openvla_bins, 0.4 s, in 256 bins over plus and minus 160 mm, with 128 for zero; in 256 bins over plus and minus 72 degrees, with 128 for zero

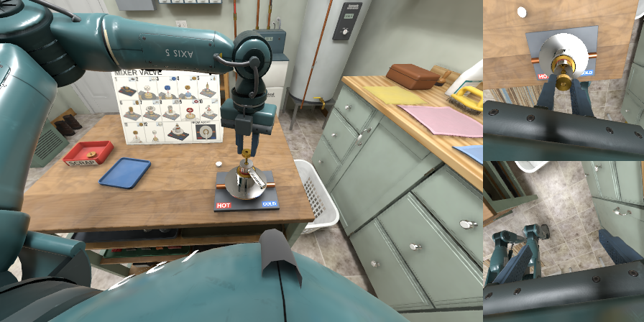R 480 61 239, 0 70 72, 99 12 -12, 110. L 14 -29 420, -1 70 71, 96 20 -19, 24. Base. Head 10 46. Camera 469, 0 -70 -72

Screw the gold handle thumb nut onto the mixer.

128 128 128 128 128 128 255 128 134 136 128 128 128 0 128 128 128 128 128
